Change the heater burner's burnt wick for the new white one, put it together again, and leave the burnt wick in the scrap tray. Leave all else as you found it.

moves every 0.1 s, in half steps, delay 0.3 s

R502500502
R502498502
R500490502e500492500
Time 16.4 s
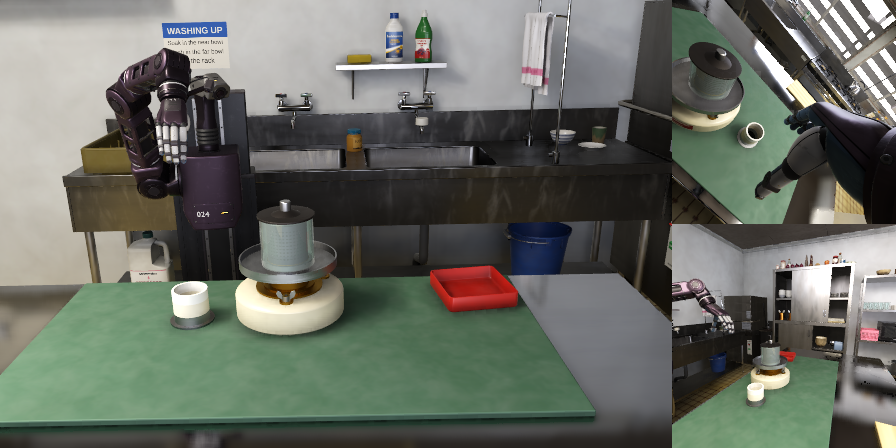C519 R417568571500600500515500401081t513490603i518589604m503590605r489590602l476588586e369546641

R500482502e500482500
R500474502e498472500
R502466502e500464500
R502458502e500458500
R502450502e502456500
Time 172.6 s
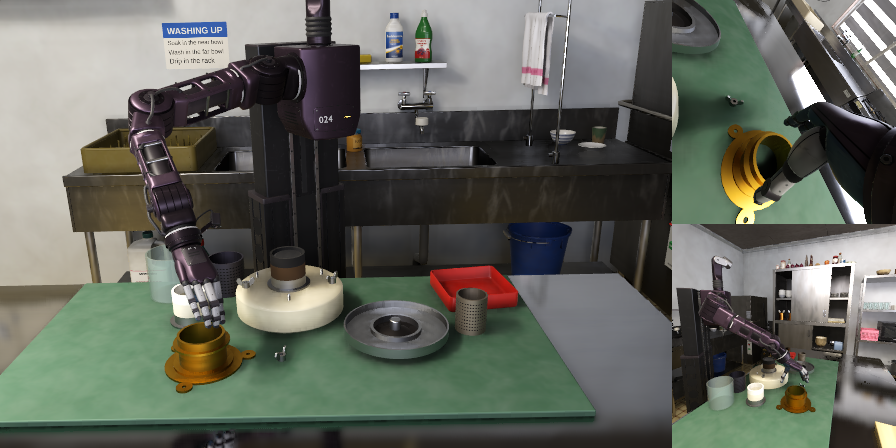C519 R441621496500600500556500417081t512486602i517586605m503594603r490594600l476588586e403545568

R560474590502484500500t500507502i501500500m500498500
R558476591502484500500t500513503i500497501m500494502
R558476591502484500500t500498500i500505499m500499501
R560476590502484500500
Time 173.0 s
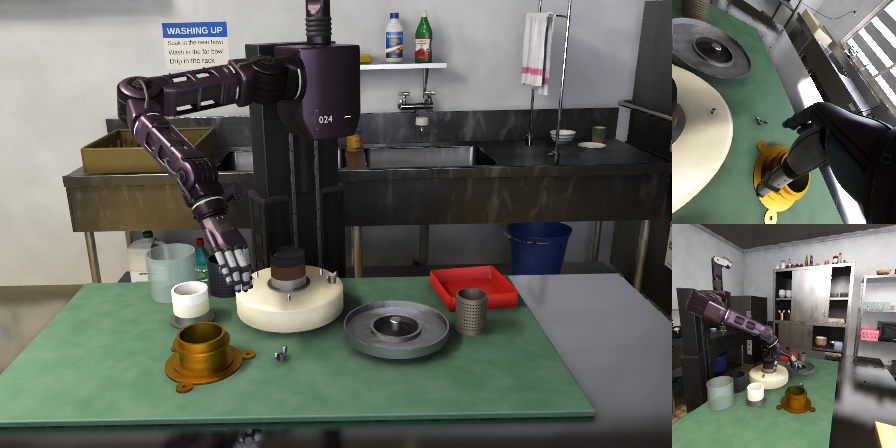C519 R452613513500600499563500423081t512492604i517583606m503590604r490589602l476587586e396540575

R558476589502486500500
R555480583502486500500
R543498563502490500500
R528516539500494500500
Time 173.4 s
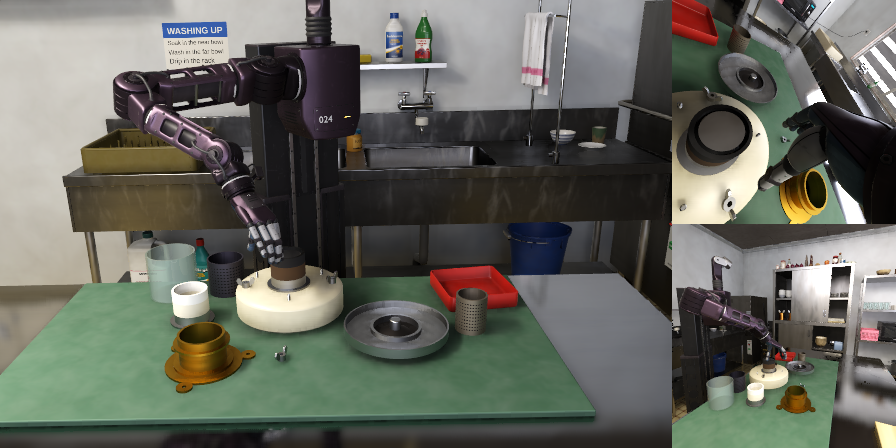C519 R464608531500600499572500430079t512494605i517585606m504588606r490589602l476587586e394538579

R514516518500496500500
hold
hold
hold
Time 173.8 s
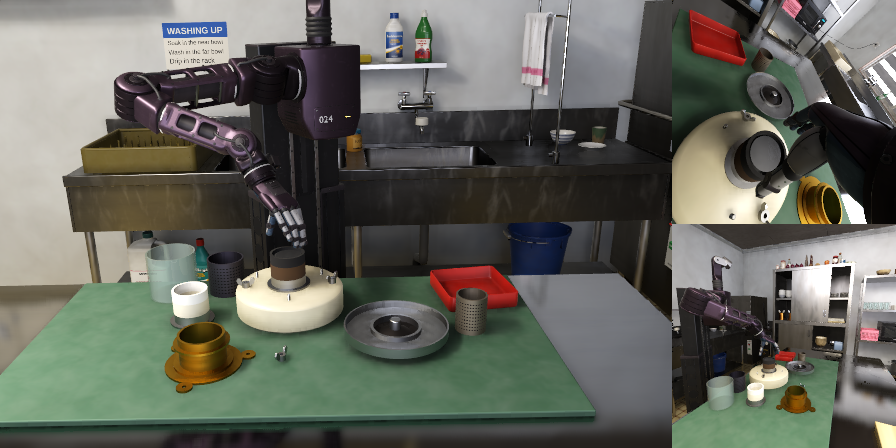C519 R472607544500600499576500435081t512491604i517586605m504589606r490589602l476587586e395539578

R500520500
R500540498
R500550500
R502546500
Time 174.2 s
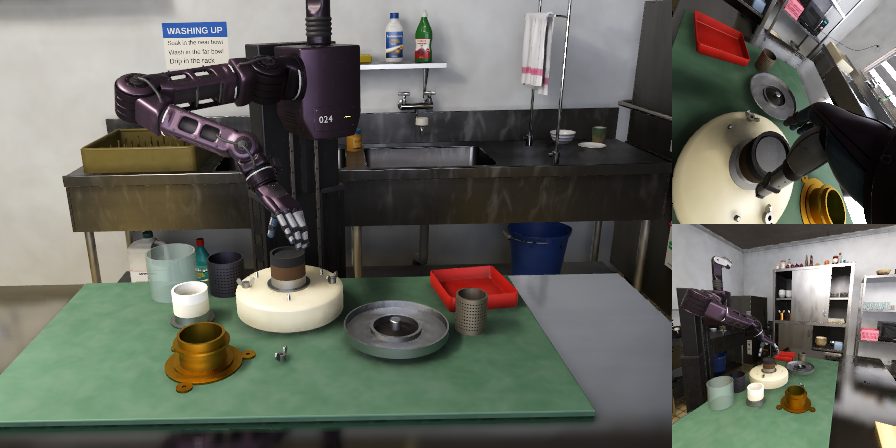C519 R473608545500600500577500436081t512491604i517586605m504589606r490589602l476587586e395539577

R502528502
hold
hold
Rt500508501i501500500m500496500r500495500l500496502
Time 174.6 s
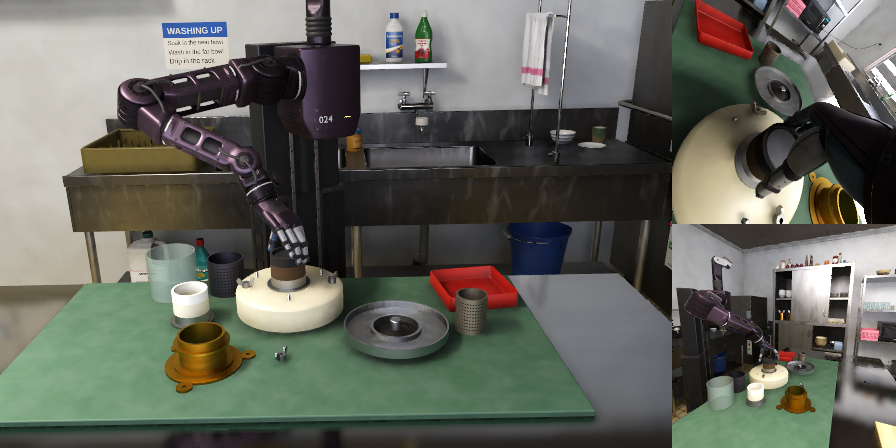C519 R473617545500600500577500436081t512490604i517587605m504589606r490589602l476587586e397542575

hold
Rt500507501i500499500m500496500r500495500
Rt500505500i499500500m500496500r500495500l500501499
Rt500504500m500496500r500495500l500502499
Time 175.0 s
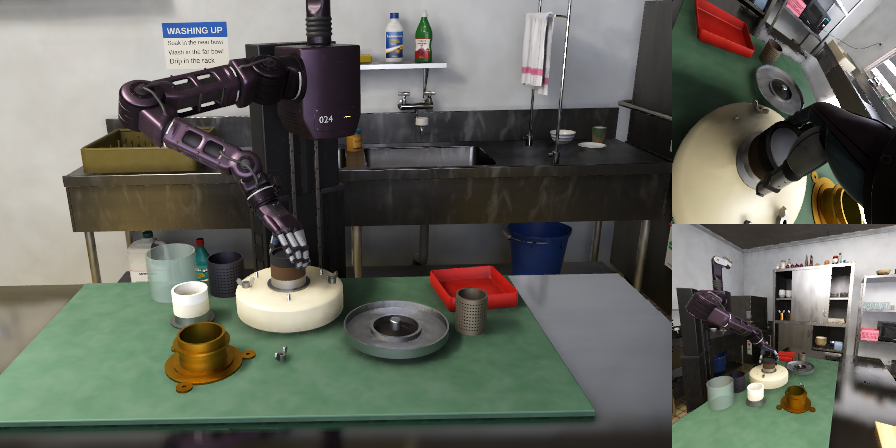C519 R473618545500600500577500436081t512494604i518588605m504587606r490587602l476585587e397543575

Rt500504500m500496500r500495500
Rt500504500m500496500r500495500l500506497
Ri500497501m500499500r499500500l500504498
Rt500510500i500493502m500497500
R500500502t500517500i500490503m500495500r500501500l500499501
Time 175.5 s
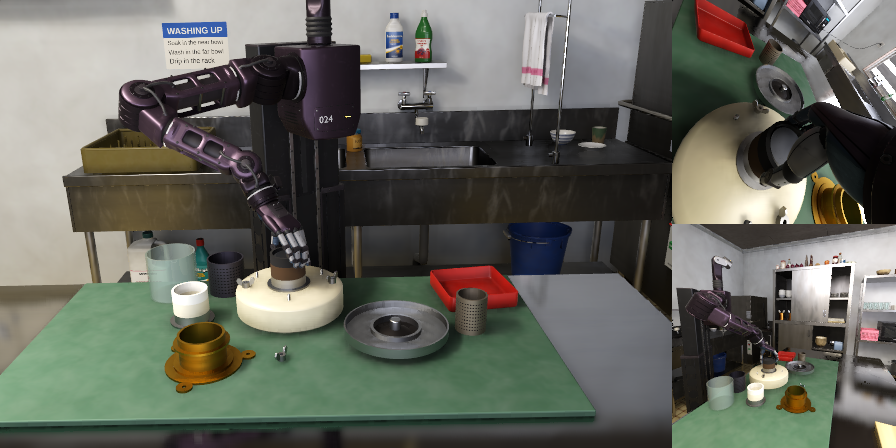C519 R473618545500600500577500436072t513501605i517588605m504583605r490580602l476586587e397543575

Rt500519499r501498500
Rt500519499i500490502m500493500
hold
Rm500492500r500497500
Ri499492502
hold
R502490500
R500470500
R500446500
R500424502
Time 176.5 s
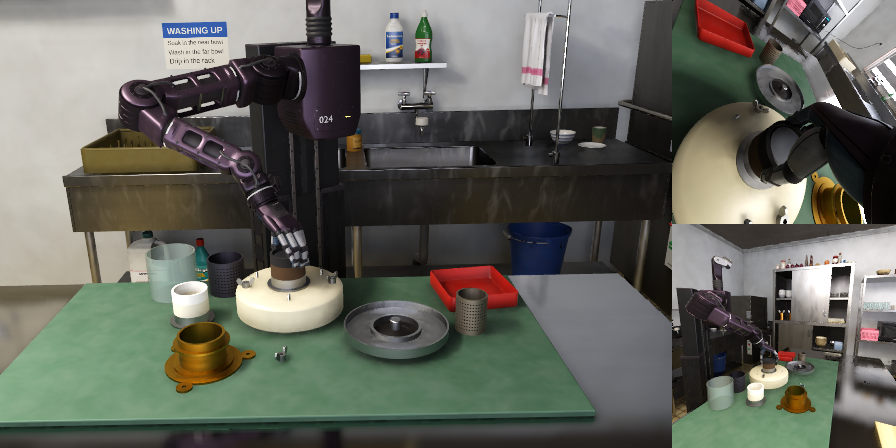C519 R473618545500600500577500436068t513504605i518586605m504582605r489579602l476588586e397543575

R503412504
R507410503
R525418503500498500500
R553438508500494500500
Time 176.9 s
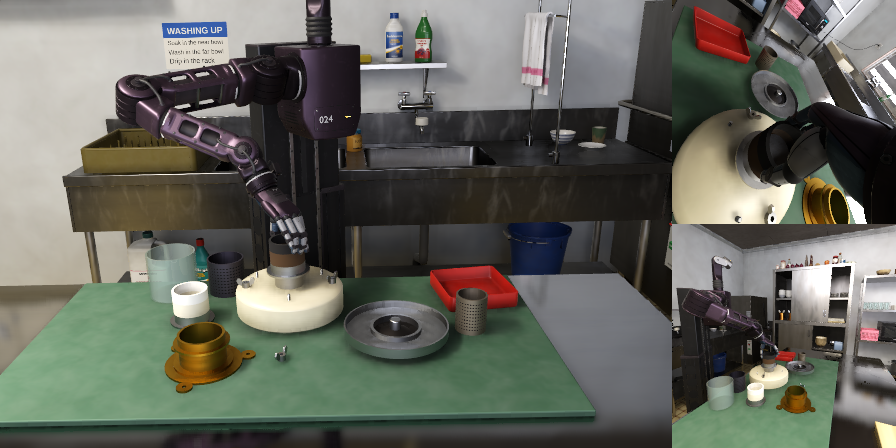C519 R473608545500600500577500436068t513503605i518585606m504582605r489578602l476588586e395539577

R580468511500492500500
R598500512500490500500e565528424
R605522514500488500500e582528421
R609530516500488500500e593528423
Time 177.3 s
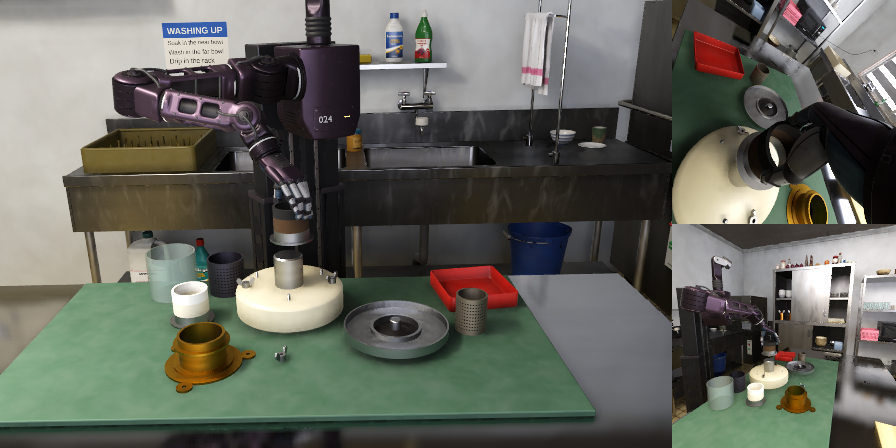C519 R477592546500600500578500437068t513503604i518585606m504581605r489578602l476588586e395537577

R605532518500490500500e595534435
R603530517500490500500
R605528518500488498500
R605530518500488498500t499520499i500493502m500494500
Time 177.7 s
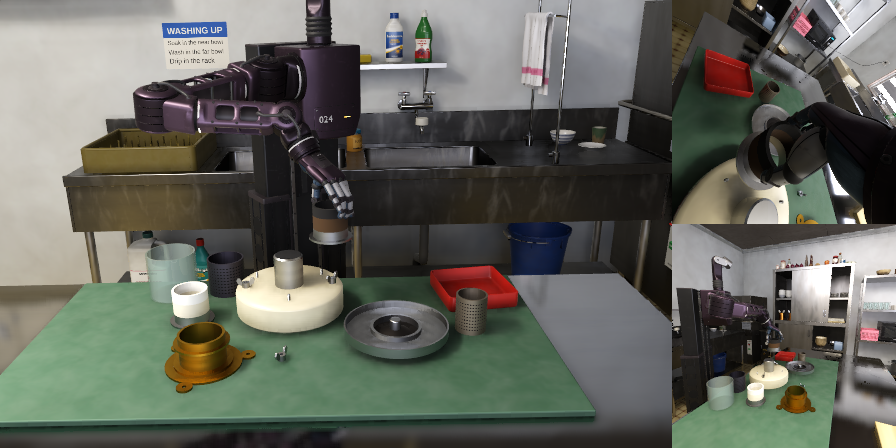C519 R498595548499600500583500444068t513503604i518585606m504581605r489578602l476588586e412544561

R605528516500490498500
R603530517498490500500
R603530517498490500500
R605530516500488498500e599522497
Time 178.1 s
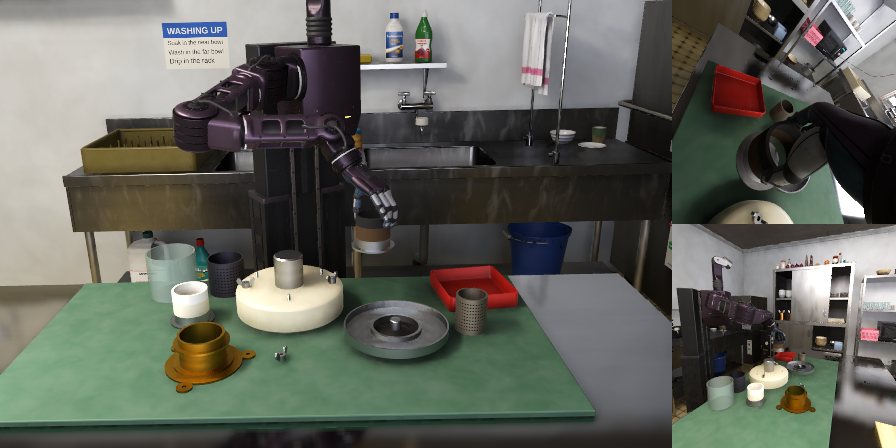C519 R520601551500600500587500450068t513503604i518585606m504581605r489578602l476588586e433551551

R603528517500488498500t502520499i499493501e596518504
R603528517498490498500e596518510
R603530517498490498500
R601530517500490498500
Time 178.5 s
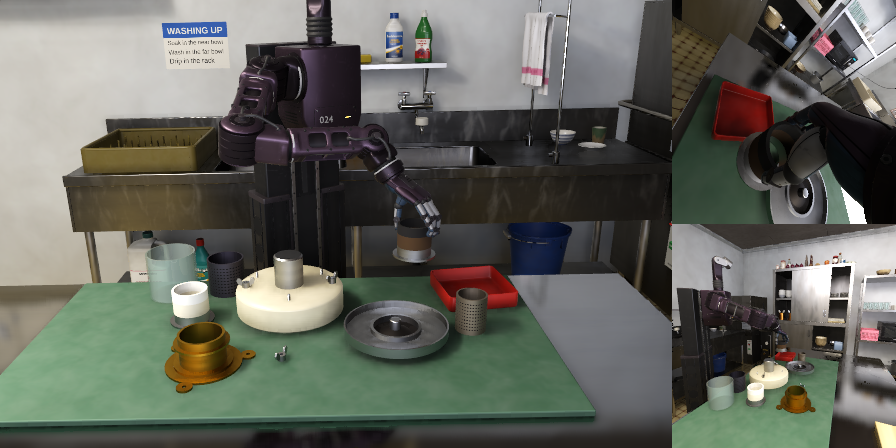C519 R542608554499600500590501457068t511503604i518585606m504581605r489578602l476588586e455557548

R582532515500490498500
R555538510
R525532503
R506516501
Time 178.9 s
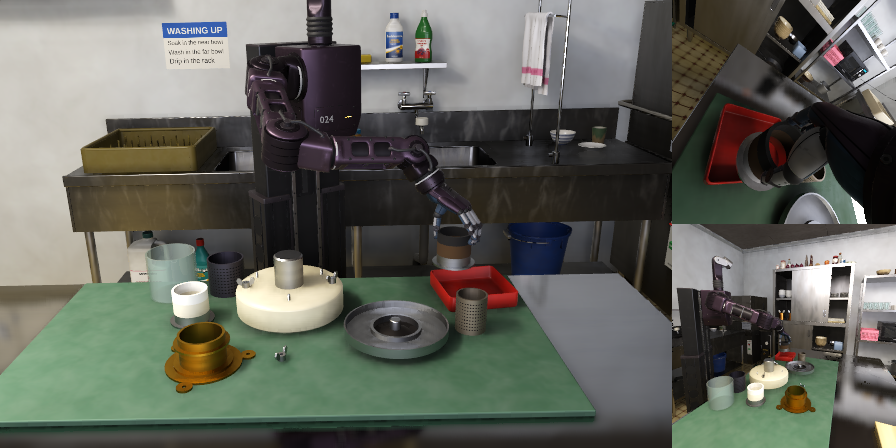C519 R563614557500600500593500464068t512502604i518585605m503581605r489578602l476588586e476561552

hold
hold
R500498502
R500502502500498500500
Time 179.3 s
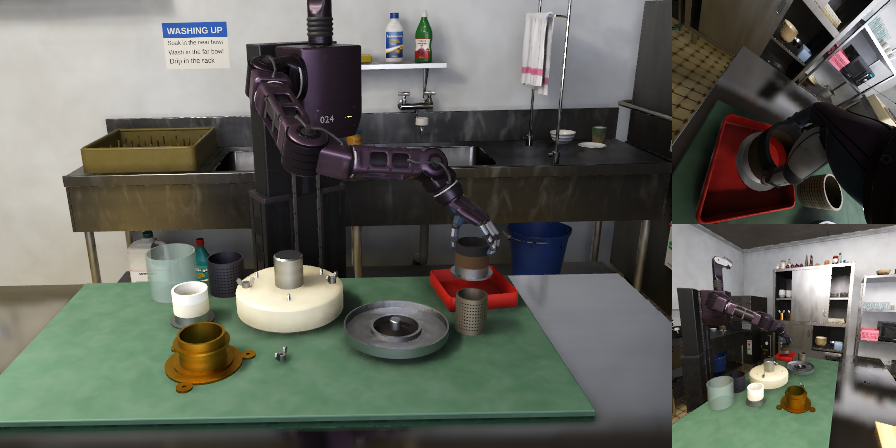C519 R571620558500600500594500467068t512502604i518585605m503581605r489578602l476588586e483565555

R501516504
R501532504500500502500
R501542504
R501546504
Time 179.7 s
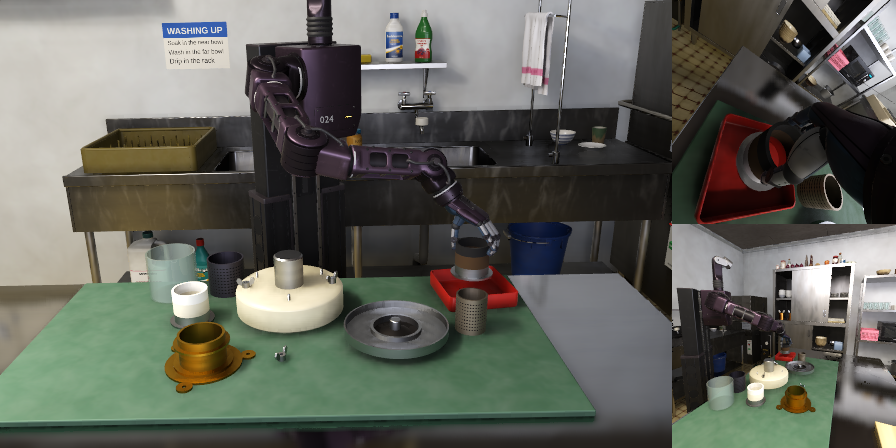C519 R571620558500600500594500467068t512502604i518585605m503581605r489578602l476588586e483565555

R501538504e504514509
R498526502t501515500i499495501m501496500r500500501
R500512502t500505500i500499500m500499500r500500501
R500504502t500499500i500501500m500501500r500501500l500501499
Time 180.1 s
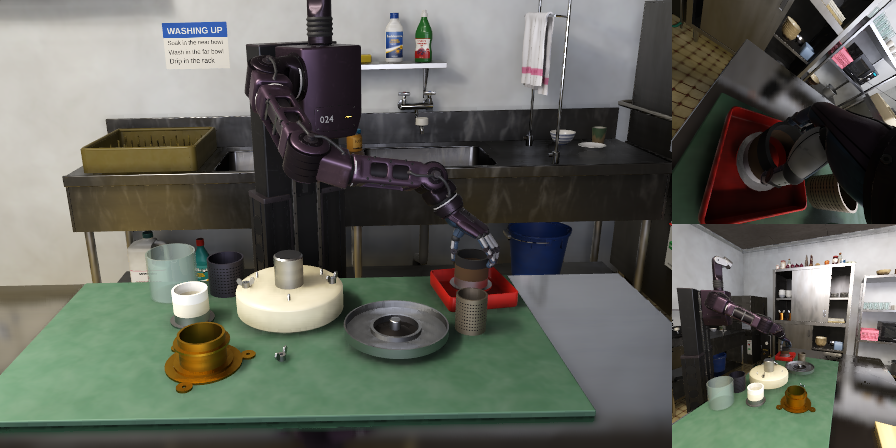C519 R571628559499600500594501467068t512502604i518585605m503581605r489578602l476588586e484569557

Rt500497500i500504499m500504500r500503499l500503498
Rt500496500i500506498m500506500r500506499l500505497
Rt501483496i500514492m500513497r500515498l500509493
Rt501486497i500511494m500509498l501506495
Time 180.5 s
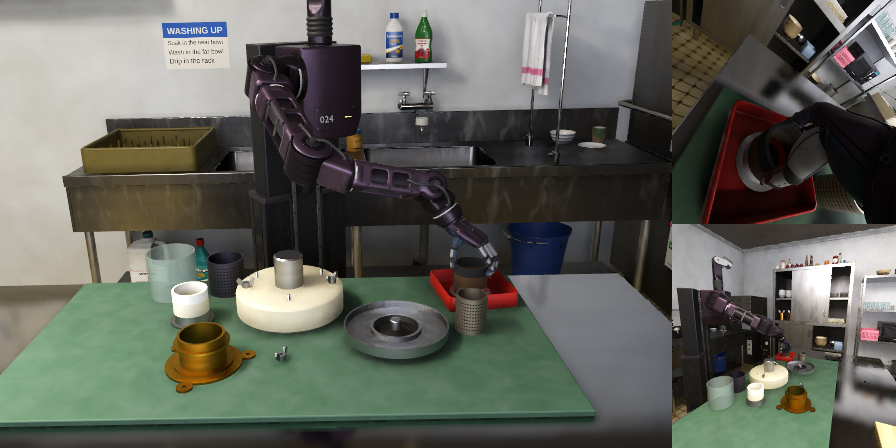C519 R571632559499600500594501467070t512500604i518585606m504581605r489578603l476588586e484570558

Ri500505497l500502498
Rt500498499i500497502l500498502
R500498502l499497502
hold
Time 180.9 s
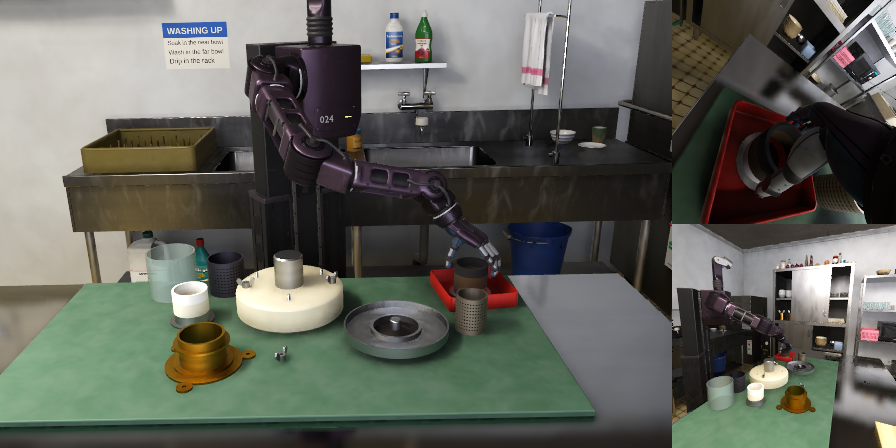C519 R571632559499600500594501467081t513487602i518596600m504592604r489591601l477595581e484570558

hold
hold
R500474502
R498450502t500504502i500495503m500495502r500495502l500496503
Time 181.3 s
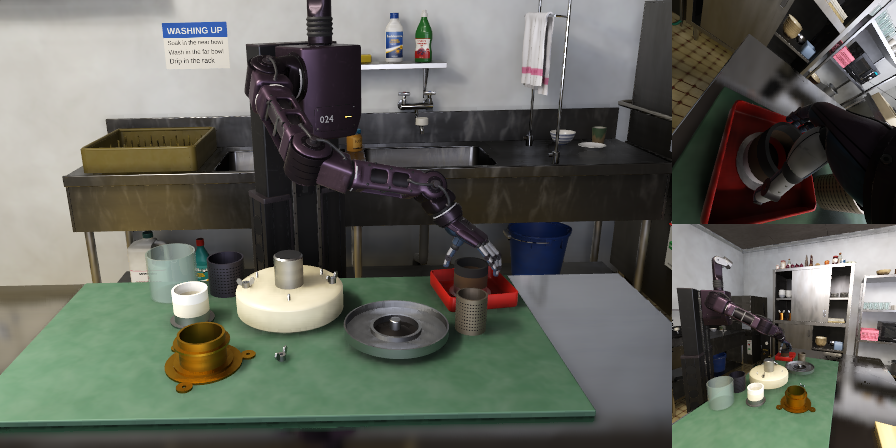C519 R571632559499600500594501467081t513485601i518593602m504593604r489594600l476591583e484570558

R485428499500504500500t500503501i500497501m500499500
R467424496500508500500t500509502i500494502m500497500
R437438492500516500500t500503501i500500501m499500500
R410462489500522500500t500506502i500498501m500498501e421482472
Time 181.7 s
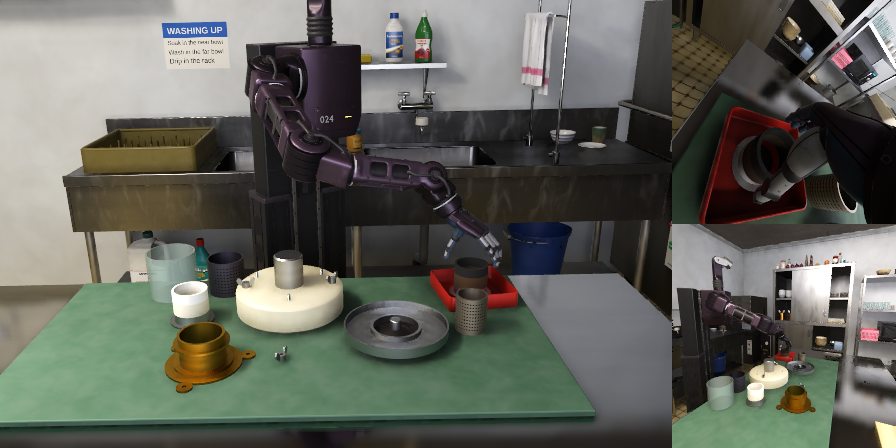C519 R570625559500600500594500467081t513487602i518591603m504591604r489592601l476590584e483568557

R393480484500528502500t500511502i500495501m500496501
R389492483500528502500t500516503i500492502m500495501
R389498485500528502500t500495499i500501500m500500501
R389498485500530502500i500502500m500502500
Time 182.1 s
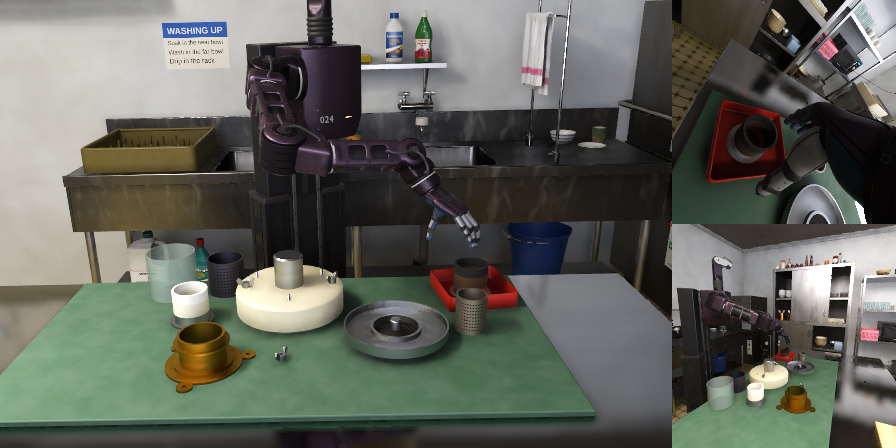C519 R556614556500600500589500455081t513493604i518588604m503590605r489589602l476587586e472563551

R389498485500530502500i500504500e402490507
R389498485500528502500i500502500e403486513
R387500485500528502500e400484519
R389498485500528500500e401480525
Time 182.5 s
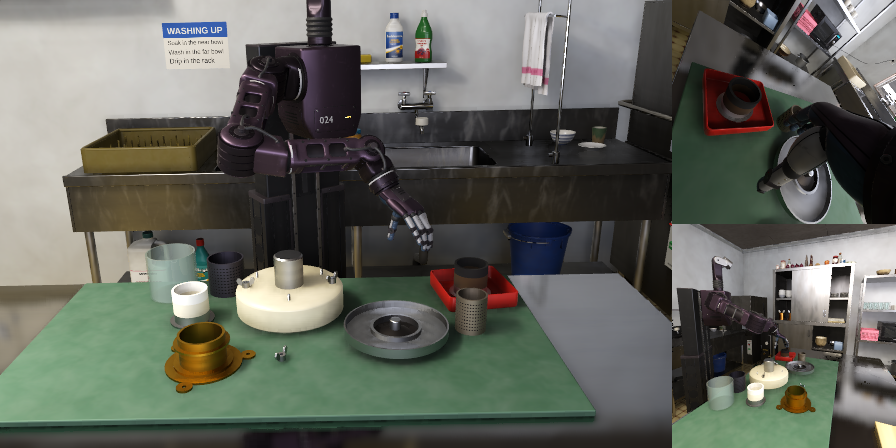C519 R533613553500600500578500438081t513493604i518586605m503588605r489589602l476587586e451563550

R389498483500530500500e402474531
R389498483500530502500
R391498484500528502500
R391496484500528502500
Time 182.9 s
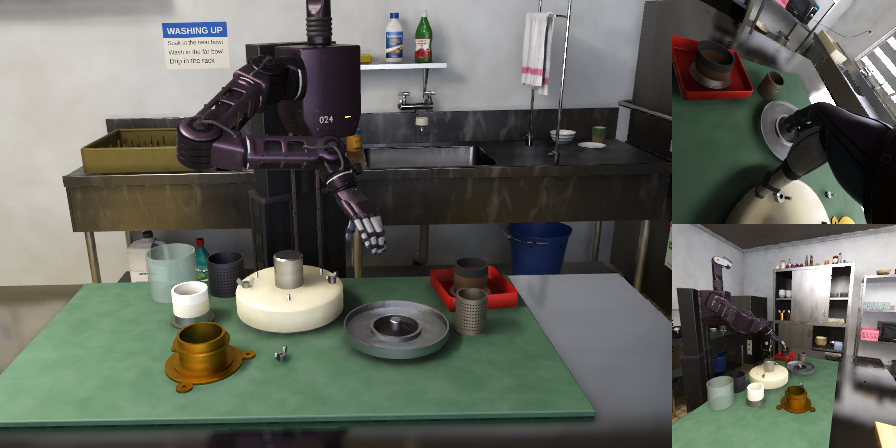C519 R509613549500600500564500423081t513490604i518588605m503589605r489589602l476587586e431559554

R389496483500530502500
R389498483500530500500
R389498483500528500500
R391496484500528502500
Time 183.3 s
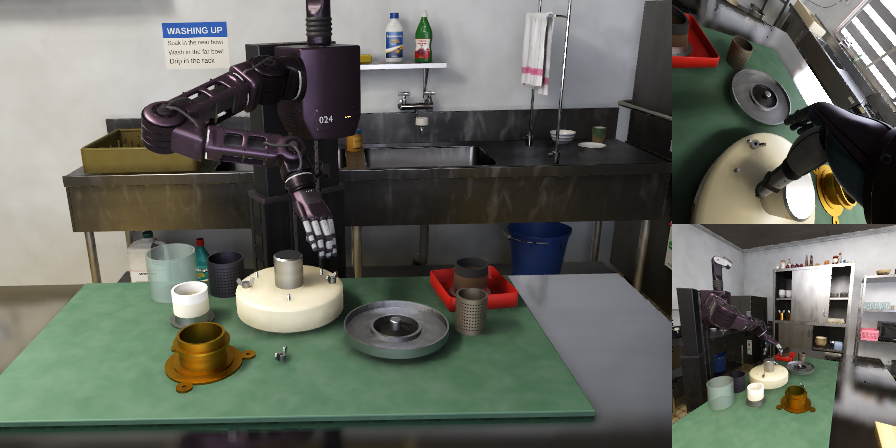C519 R486612545500600500546500411081t513490604i518588604m503589605r489589602l476587586e411553563

R393496482498528502500
R393496482498528500500
R391498483500530500500
R391498483500530500500
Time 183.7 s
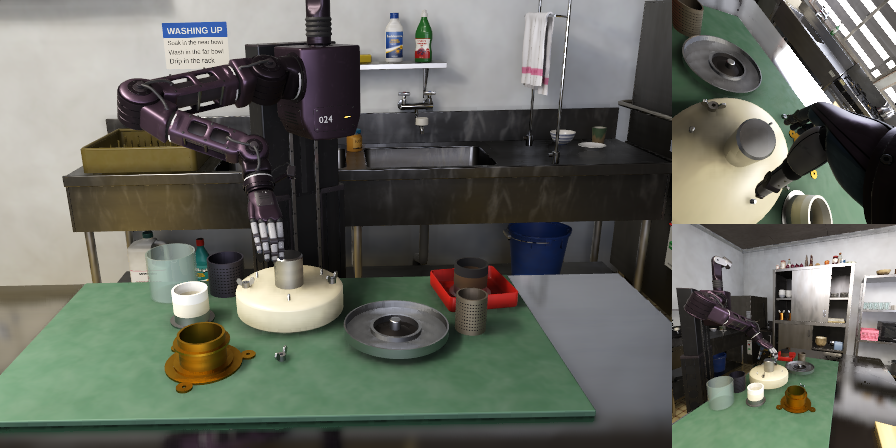C519 R463611542500600500527500404081t513490604i518588604m503589605r489589602l476587586e396542575

R391498483500528502500e472462556
R395500484500528502500
R418522487500522500500
R441548491500516500500
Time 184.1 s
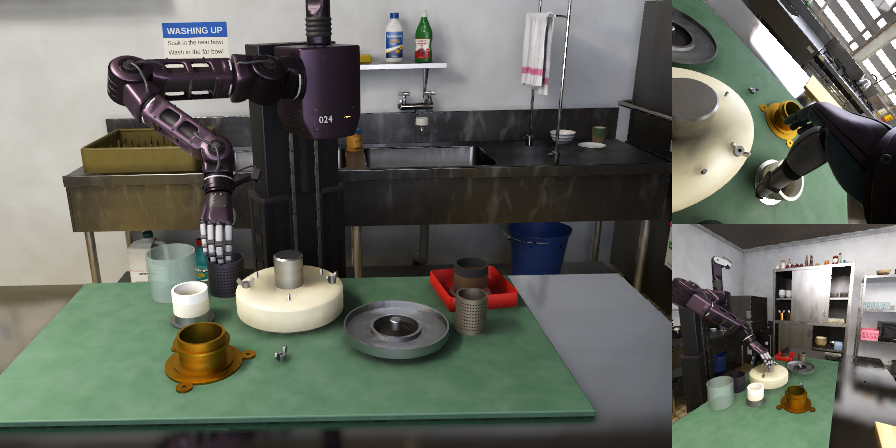C519 R440611538500600500506500400081t513490604i518588604m503589605r489589602l476587586e389531587

R473558495
R494552499
R504530501
R504510501
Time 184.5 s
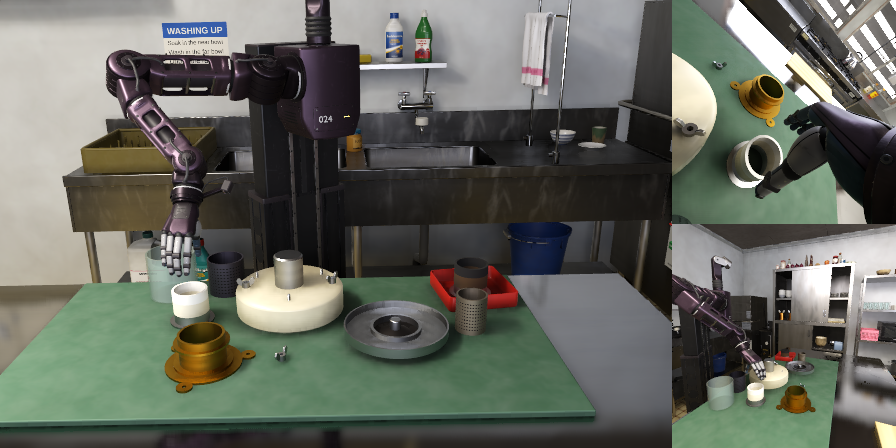C519 R424617535500600500492500400081t513490603i518588604m503589605r489589602l476587586e386529593

hold
hold
R503520495
R507540493
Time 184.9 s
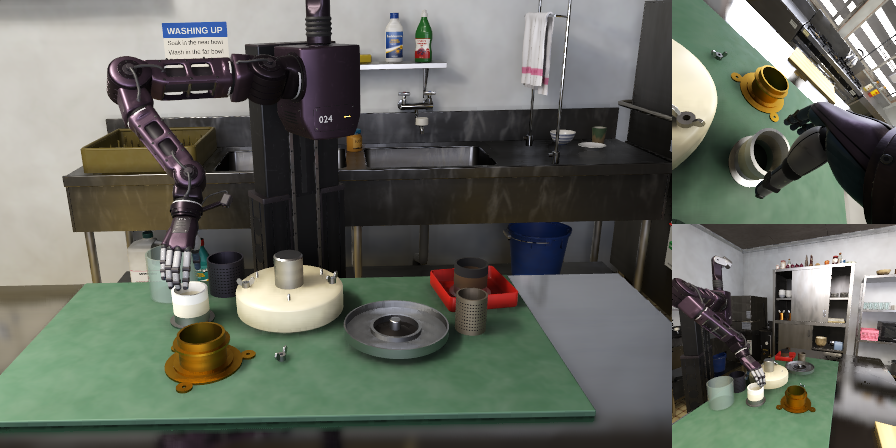C519 R423623535500600500492500400081t513490603i518588604m503589605r489589602l476587586e388532590

R505548495
R504544497
R502528502
R502510502
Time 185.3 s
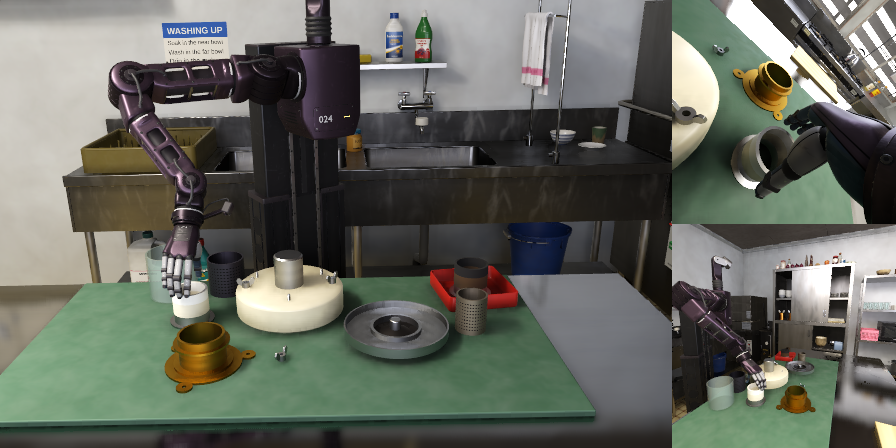C519 R424628534500600500492500400081t513490603i518588604m503589605r489589602l476587586e389534587

hold
Rt500503501i500498501m500495500r500495500l501498501
hold
Rt500503501i500497501m500495500
